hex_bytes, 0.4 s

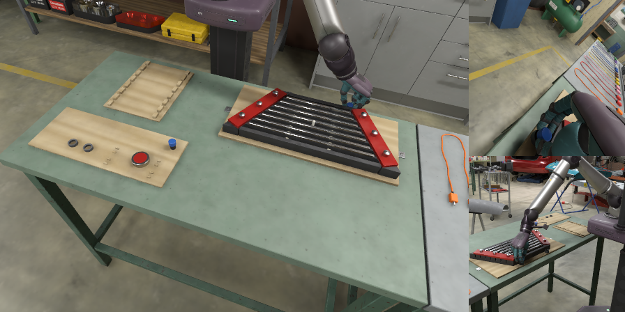R 397 625 739, 1 100 0, 100 -1 -7, 10, tips 16 33 124, 25 57 125, 6 60 124, -10 43 56, -22 41 51. Base. Camera 1525, 3 77 63, 100 -4 0

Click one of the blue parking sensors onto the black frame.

80480D7FE7F87FC7FFFFF800800800800800800800800800800800800800800800800800800
